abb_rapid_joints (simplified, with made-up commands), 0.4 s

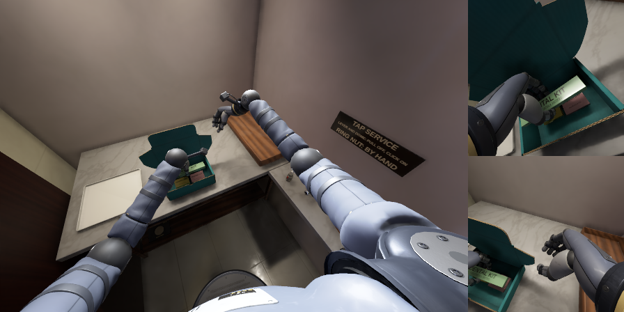R joints 59 17 -34 57 60 -64 15, 728 -106 1033, -9 49 -87, 98 18 0, 30, tips 15 25 124, 21 69 125, 4 70 125, -12 70 122, -28 72 109. L joints 37 8 -41 80 2 -79 49, 628 77 890, 0 0 -100, -98 -17 0, 28, tips 15 -22 124, 21 -65 125, 4 -66 125, -13 -64 121, -27 -62 110. Torso joints 780. Base. Camera 126 -21 1490, 65 -18 -74, -27 -96 0
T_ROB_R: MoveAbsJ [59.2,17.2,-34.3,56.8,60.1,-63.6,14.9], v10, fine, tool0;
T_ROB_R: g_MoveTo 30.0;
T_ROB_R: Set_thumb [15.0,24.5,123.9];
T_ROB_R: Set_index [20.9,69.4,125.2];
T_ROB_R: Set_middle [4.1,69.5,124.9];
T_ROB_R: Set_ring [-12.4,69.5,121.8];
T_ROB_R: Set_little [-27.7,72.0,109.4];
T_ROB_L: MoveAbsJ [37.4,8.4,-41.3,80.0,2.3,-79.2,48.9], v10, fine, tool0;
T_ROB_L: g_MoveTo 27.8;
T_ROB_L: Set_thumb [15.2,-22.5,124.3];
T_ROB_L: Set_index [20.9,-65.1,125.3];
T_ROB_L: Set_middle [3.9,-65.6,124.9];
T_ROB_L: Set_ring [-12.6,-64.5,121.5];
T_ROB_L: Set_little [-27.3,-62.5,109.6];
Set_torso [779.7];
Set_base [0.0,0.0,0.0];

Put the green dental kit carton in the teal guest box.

T_ROB_R: MoveAbsJ [59.1,17.2,-34.3,56.9,60.1,-63.6,14.9], v10, fine, tool0;
T_ROB_R: Set_thumb [15.1,24.2,124.0];
T_ROB_R: Set_index [20.9,69.6,125.2];
T_ROB_R: Set_middle [4.1,69.8,124.9];
T_ROB_R: Set_ring [-12.5,69.5,121.8];
T_ROB_R: Set_little [-27.6,72.1,109.4];
T_ROB_L: MoveAbsJ [35.7,7.4,-42.2,73.2,0.7,-71.4,49.5], v150, fine, tool0;
T_ROB_L: g_MoveTo 13.2;
T_ROB_L: Set_thumb [14.2,-29.5,123.3];
T_ROB_L: Set_index [20.9,-61.1,124.3];
T_ROB_L: Set_middle [3.9,-64.4,124.5];
T_ROB_L: Set_ring [-12.6,-63.5,121.4];
T_ROB_L: Set_little [-27.3,-62.3,109.6];
Set_base [0.1,0.0,0.0];
